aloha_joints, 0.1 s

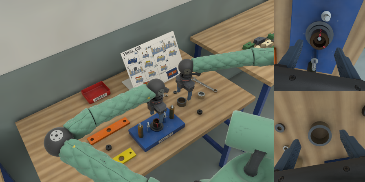R joints 111 46 -108 112 101 -81 -37, 718 -178 77, 1 0 -100, -98 -18 -1, 78. L joints 103 40 -92 123 -78 90 3, 605 68 120, 0 0 -100, -98 -18 0, 64. Torso joints 497. Base. Camera -199 479 1147, 68 -27 -68, -42 -91 -7
[1.806, 0.691, -1.609, 2.147, -1.366, 1.570, 0.057, 0.58, 1.930, 0.797, -1.892, 1.959, 1.767, -1.416, -0.644, 0.71, 0.497, 0.000, 0.000, 0.000]

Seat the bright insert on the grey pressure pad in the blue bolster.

[1.784, 0.691, -1.644, 2.158, -1.410, 1.536, 0.064, 0.58, 1.958, 0.864, -1.888, 1.964, 1.784, -1.455, -0.703, 0.59, 0.496, 0.000, 0.000, 0.000]
